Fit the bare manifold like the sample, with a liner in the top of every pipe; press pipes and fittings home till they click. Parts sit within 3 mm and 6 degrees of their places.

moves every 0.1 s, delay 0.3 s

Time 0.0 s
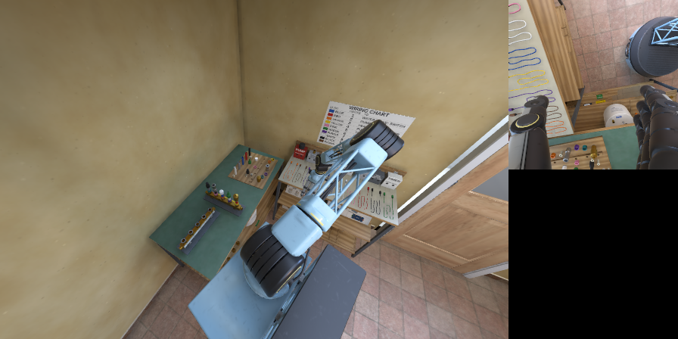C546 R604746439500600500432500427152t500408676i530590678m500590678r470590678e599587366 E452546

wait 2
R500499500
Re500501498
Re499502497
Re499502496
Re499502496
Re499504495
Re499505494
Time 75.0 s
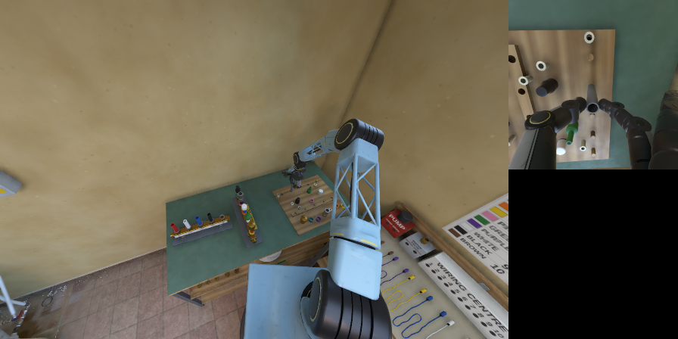C547 R571749447499600504468496595019t500477676i530621660m500519678r470624657e588590372 E503547

Rt500519492i500492506m500471486r500492506
R500498500i500493505r500492506
R500488500i500495503r500492505
R499478499i500499501r500492505
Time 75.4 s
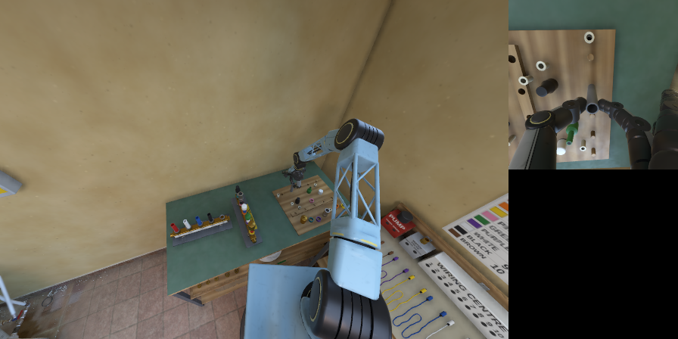C547 R571749447499600504468496595015t500478675i530617664m500516677r470618663e588590372 E503547

R491470494i500501499r500492505
R481468489r500492505
R468468484e485467491
R460471480e480468491
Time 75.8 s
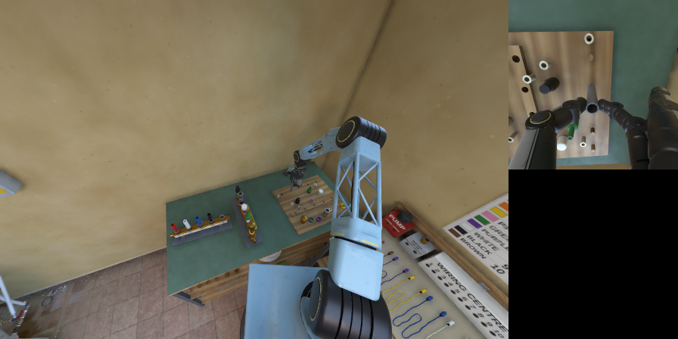C547 R571745446499600504468496595015t500478675i530605672m500516677r470608670e588587370 E503547

R457473478e475469491
R457475477e474470490
R456475477e474471490
R456475477e474472489
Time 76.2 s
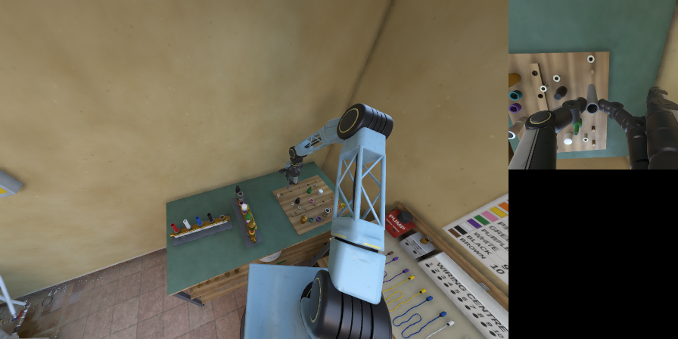C547 R559732440499600505468495595015t500478675i530603673m500516677r470600674e582573366 E503547

R455475477e473474488
R455475476e474475487
R455474476e475476486
R456474477
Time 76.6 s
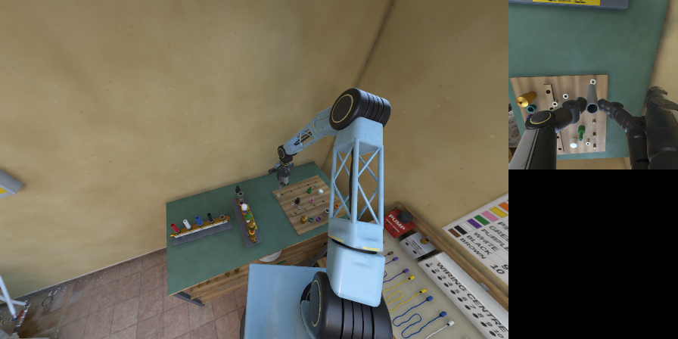C547 R540721431499600505468495595015t500478675i530603674m500516677r470600675e570560362 E503547

R457475477
R456475477
R456475477
R456476477
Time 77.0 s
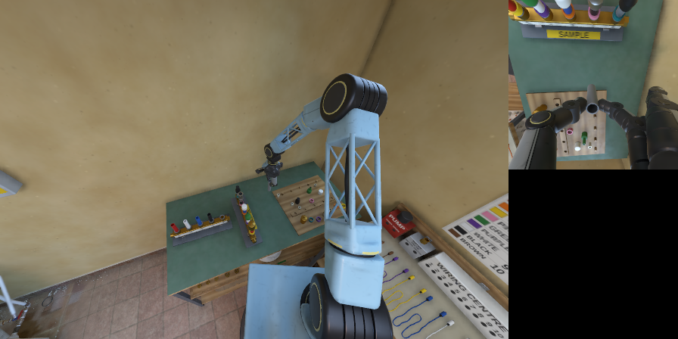C547 R521710421499600505468495595015t500478675i530603674m500516677r470600675e558549356 E503547

R455478476
R454479476
R453481476e479489486
R453484475e479492488
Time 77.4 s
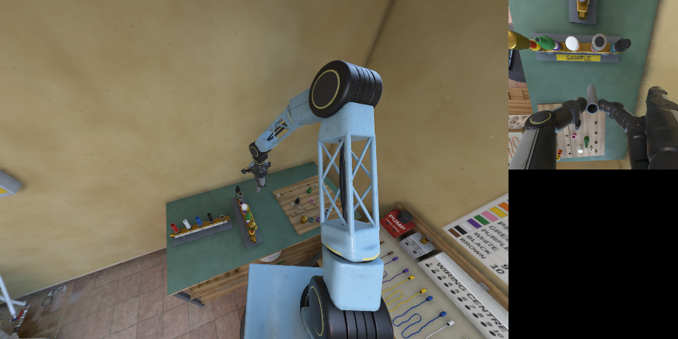C547 R502699411499600505468495595015t500478675i530603674m500516677r470600675e547540348 E503547

R453489475
R451493475
R451500475
R453509475
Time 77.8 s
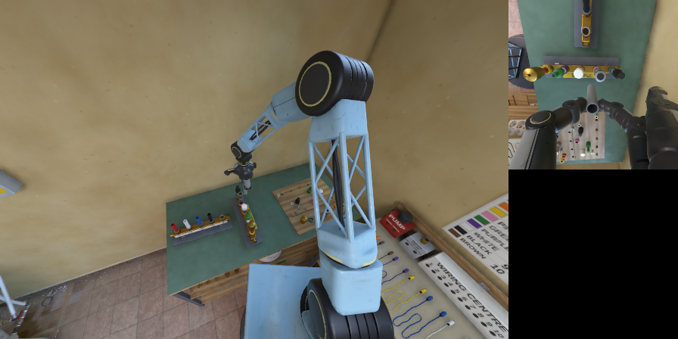C547 R482691401499600504468495595015t500478675i530603674m500516677r470600675e537535342 E503547

R457521478
R462532481
R471543485
R480548489
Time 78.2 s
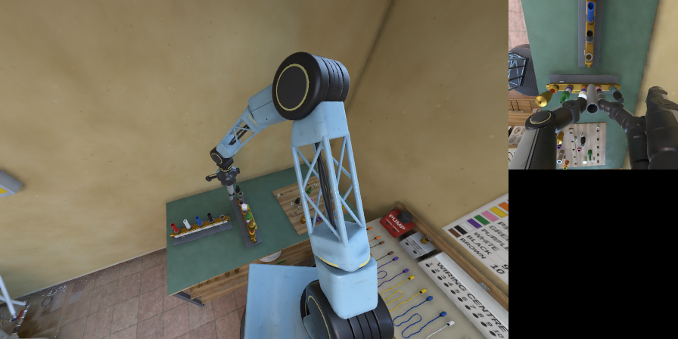C547 R461691390499600504468496595015t500478675i530603674m500516677r470600675e523535339 E503547

R488548493e474530515
R494544497e479528514
R498535499e484522511
R499523500
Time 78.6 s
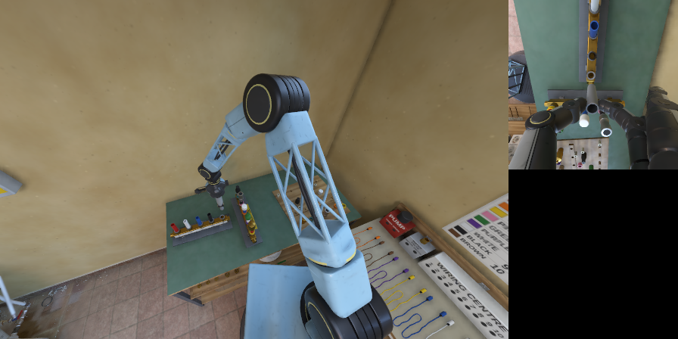C547 R448708383499600504468496595015t500478675i530603674m500516677r470600675e508546344 E503547

R500511500
hold
hold
hold
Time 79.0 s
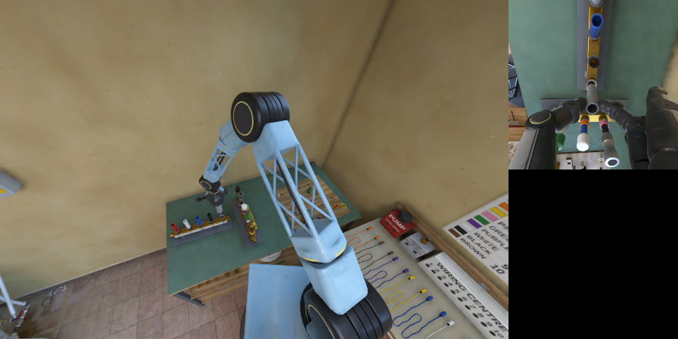C547 R446723382499600504468496595015t500478675i530603674m500516677r470600675e501556349 E503547

hold
R501505500
R501510501
R501512501
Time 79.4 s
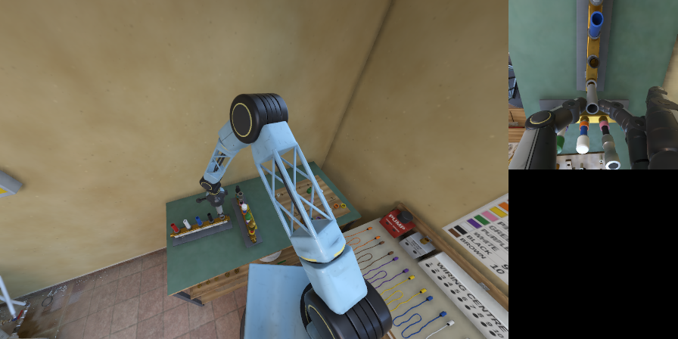C547 R446724382499600504468496595015t500478675i530603674m500516677r470600675e500556349 E503547

R501511500
R500509499
R499509500
R500511501
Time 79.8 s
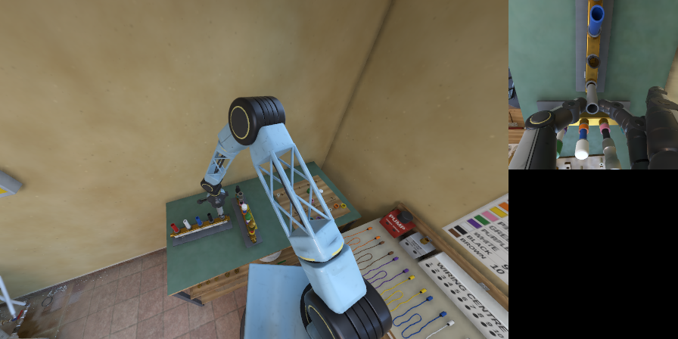C547 R446728383499600504468496595015t500478675i530603674m500516677r470600675e499558350 E503547

R501512501
R501512500
R500511500
R500510500
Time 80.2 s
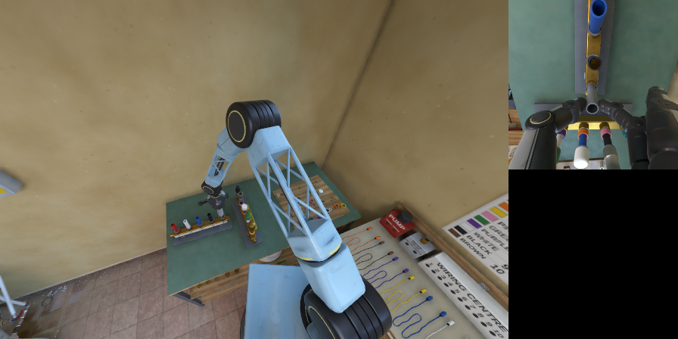C547 R446733383499600504468496595015t500478675i530603674m500516677r470600675e497562351 E503547

R500510499
hold
R500507500
hold
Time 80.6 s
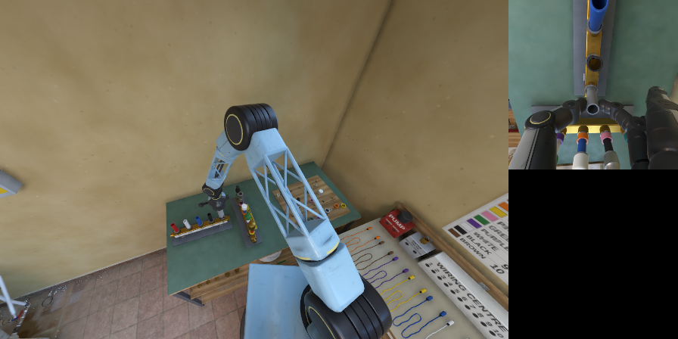C547 R446736383499600504468496595015t500479674i530603674m500517677r470600675e495565352 E503547

hold
R500503500t500526488m500461479
R500505499t500528486m500459476
Rt500528486m500459476
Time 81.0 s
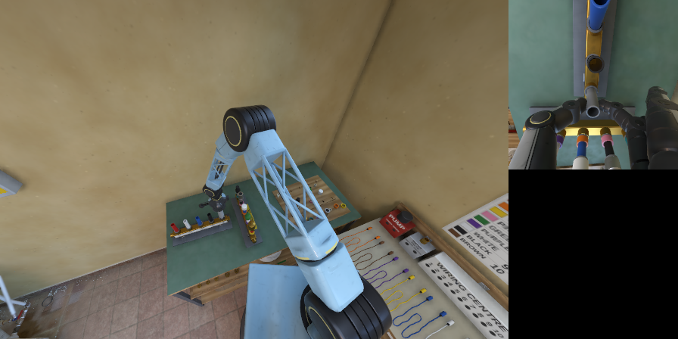C547 R446738383499600504468496595014t500479674i530603674m500516677r470600675e494566353 E503547

hold
R501502500
hold
hold
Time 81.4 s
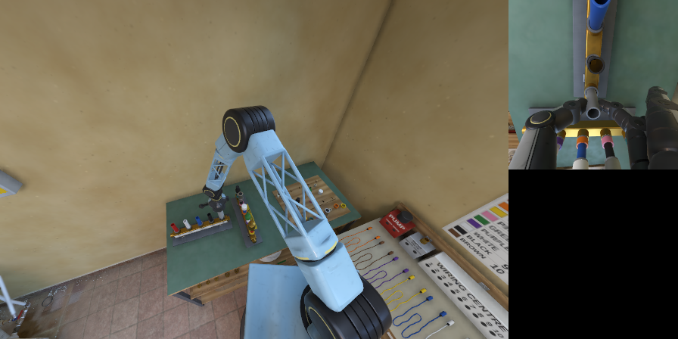C547 R446739383499600504468495595012t500480674i530603674m500515676r470600675e494567353 E503547

R501504500
R501505500
R501505499
hold
hold
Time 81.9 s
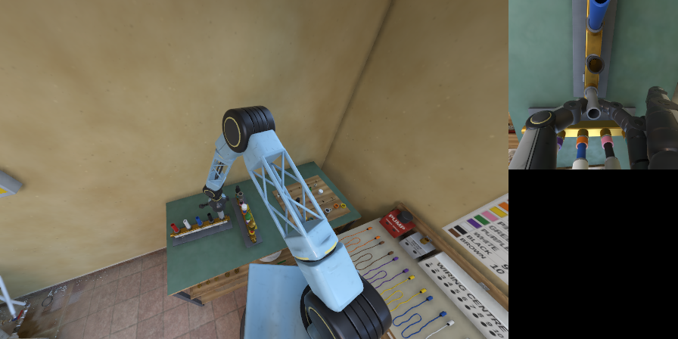C547 R446739383499600504468495595011t500481673i530603674m500515676r470600675e493567353 E503547

hold
R501501500t500513495i500503498m500478490
R501500500t500499500i500501500m500500501
R500499500
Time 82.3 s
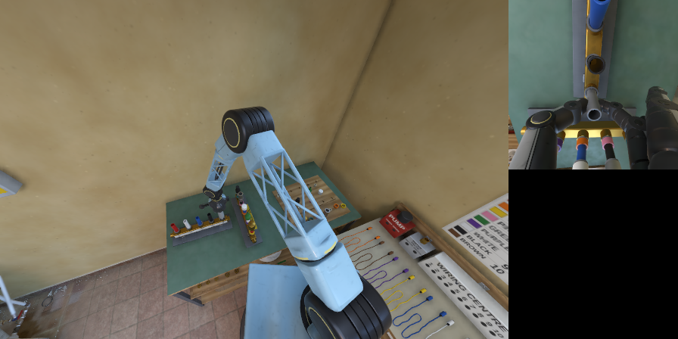C547 R446740383499600504468495595010t500482673i530603674m500515676r470600675e493567353 E503547

R500498499t500499500m500501500
R500497499t500499500m500500499
R501494500t500498500m500501499r500502499
R501485500t500493501i500504497m500507500r500506497
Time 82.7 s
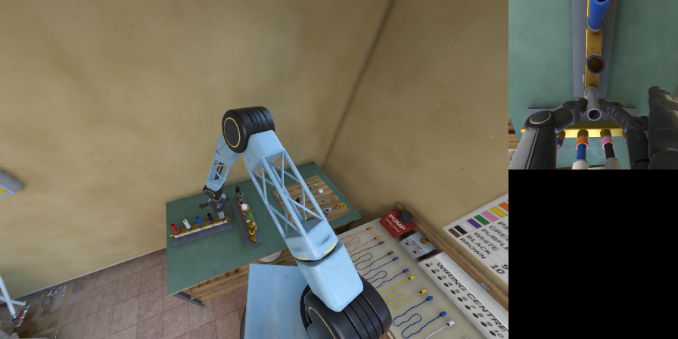C547 R446739383499600504468496595013t500480673i530603674m500516678r470600675e493567353 E503547

R501476499t500489502i500513491m500511500r500514491
R500473499t500490502i500517488m500509501
R500476499t500494502i500514490r500510493
R500485499t500498501i500510492r500512491
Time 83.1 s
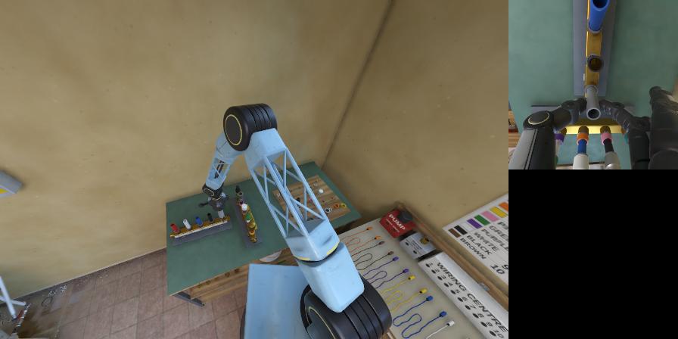C547 R446735382499600504468496595020t500477674i530605672m500520677r470604673e495565352 E503547

Rt500501500i500506495r500511491
Rt500502500
Ri500502498r500504496
hold
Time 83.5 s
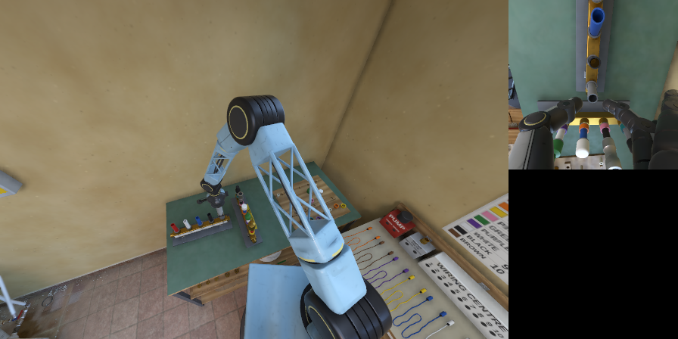C547 R446726382499600505468495595035t500469676i530621660m500527678r470618662e498557349 E503547

Ri500502498
Ri500503497
hold
Rt500501500i500503497m500499500
Rt500504500m500495500
